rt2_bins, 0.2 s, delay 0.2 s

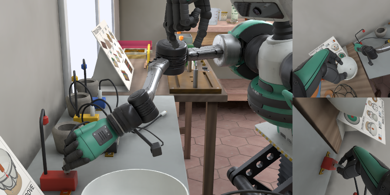R 663 143 914, 66 -44 -61, 55 84 0, 1, tips 14 36 124, 16 57 125, 7 45 63, -11 43 56, -22 41 51. L 419 264 1216, 0 1 -100, -100 0 0, 16, tips 15 -26 125, 15 -68 125, 6 -44 74, -9 -40 66, -21 -39 59. Base. Camera 615 993 1343, -15 -94 -30, -99 16 -1

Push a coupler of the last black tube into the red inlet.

0 128 128 128 128 128 128 255 128 128 128 128 128 128 128 128 128 128 128 128 128 128 128 128 128 128 128 128 128 214 128 128 128 128 128 128 128 128 128 128 128 128 128 128 128 128 128 128
